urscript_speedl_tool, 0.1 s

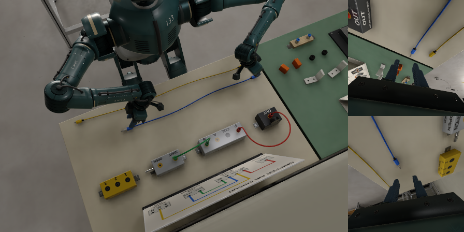R -192 1132 436, -40 89 -22, 27 -11 -96, 36. L 355 1132 676, 43 89 14, -53 12 84, 36. Base. Camera 1267, -1 93 37, 100 1 0

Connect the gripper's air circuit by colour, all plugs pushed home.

speedl(in_tool([0.033, -0.070, 0.143, 0.09, -0.46, -0.47]), a=5) # right
rq_move(172) # right
speedl(in_tool([-0.045, 0.067, 0.185, -0.04, -0.49, 0.46]), a=5) # left
rq_move(172) # left
set_base([0.000, 0.000, 0.00])
